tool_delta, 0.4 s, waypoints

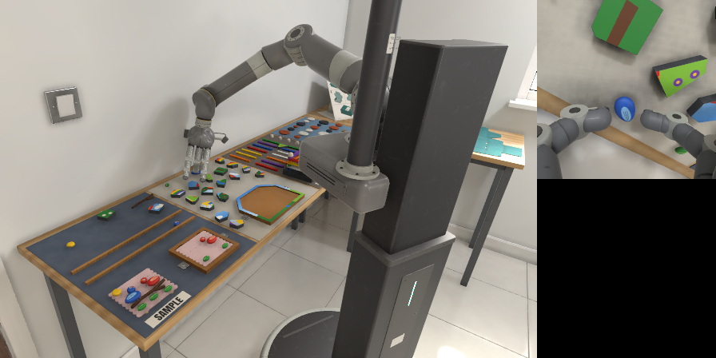R -256 594 1229, -16 98 -12, 11 -10 -99, 31, tips 0 -28 158, 30 125 157, 0 25 161, -30 125 157. Base. Camera 1414, 2 45 89, 100 -4 0

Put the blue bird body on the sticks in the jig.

R501500508500500500499t500500500i500500500m500500500r500500500 B500500500
